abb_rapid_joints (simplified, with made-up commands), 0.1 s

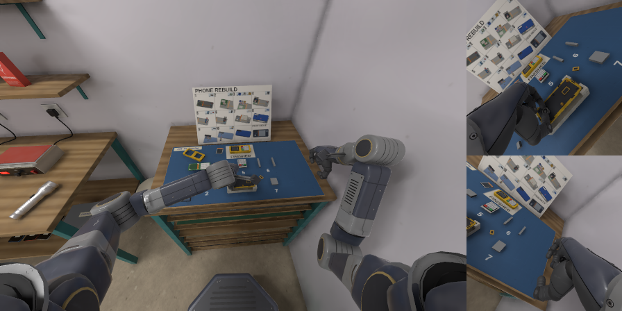R joints 33 33 -10 111 22 -108 -12, 474 -317 147, -1 0 -100, 100 6 0, 25, tips 16 19 107, 17 74 107, 6 44 74, -10 40 66, -21 39 60. L joints 20 54 -83 97 23 -81 60, 488 -9 42, 0 0 -100, -98 20 0, 3, tips 18 -33 106, 18 -59 108, 6 -43 68, -10 -41 60, -21 -40 55. Torso joints 564. Base. Camera 113 -2 606, 69 -1 -72, -2 -100 0
T_ROB_R: MoveAbsJ [33.3,33.4,-10.3,110.7,22.4,-107.8,-12.5], v10, fine, tool0;
T_ROB_R: g_MoveTo 24.8;
T_ROB_R: Set_thumb [16.3,19.2,106.5];
T_ROB_R: Set_index [16.6,74.2,107.3];
T_ROB_R: Set_middle [5.9,43.8,74.4];
T_ROB_R: Set_ring [-10.1,40.0,66.3];
T_ROB_R: Set_little [-21.3,39.0,59.8];
T_ROB_L: MoveAbsJ [20.4,54.2,-83.2,97.3,22.6,-80.7,59.8], v10, fine, tool0;
T_ROB_L: g_MoveTo 3.2;
T_ROB_L: Set_thumb [17.7,-32.9,105.9];
T_ROB_L: Set_index [18.3,-58.8,107.6];
T_ROB_L: Set_middle [6.5,-43.3,67.7];
T_ROB_L: Set_ring [-9.7,-40.7,60.2];
T_ROB_L: Set_little [-21.1,-40.1,54.6];
Set_torso [563.9];
Set_base [0.0,0.0,0.0];

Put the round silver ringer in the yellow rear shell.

T_ROB_R: MoveAbsJ [33.2,33.4,-10.3,110.6,22.4,-107.8,-12.5], v10, fine, tool0;
T_ROB_R: Set_thumb [17.0,18.8,106.5];
T_ROB_R: Set_middle [6.0,43.9,74.4];
T_ROB_R: Set_ring [-10.1,40.1,66.3];
T_ROB_R: Set_little [-20.5,39.0,59.9];
T_ROB_L: MoveAbsJ [20.4,54.1,-83.2,97.2,22.6,-80.7,59.8], v10, fine, tool0;
T_ROB_L: g_MoveTo 0.9;
T_ROB_L: Set_thumb [17.7,-33.9,105.9];
T_ROB_L: Set_index [18.8,-56.1,106.4];
T_ROB_L: Set_middle [6.4,-43.3,68.4];
T_ROB_L: Set_ring [-9.9,-40.0,60.7];
T_ROB_L: Set_little [-20.7,-40.2,54.7];
Set_base [0.1,-0.1,0.0];
